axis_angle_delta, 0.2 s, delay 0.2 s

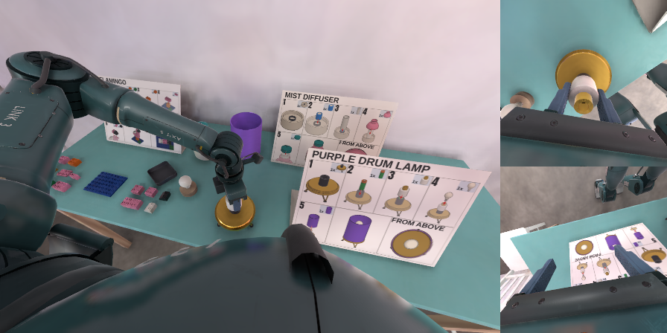R 273 -370 355, 0 0 -100, 0 100 0, 110. L 353 133 116, 0 0 -100, -81 -59 0, 47. Base. Head 14 49. Camera 105 19 575, 64 16 -75, 25 -97 0

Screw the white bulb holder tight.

right position: 0.0 0.0 0.0
left position: 0.0 0.1 -0.2; rotation: 0.00 0.00 -1.00 51.0; gripper: 4.1
base: 0.0 0.0 0.0
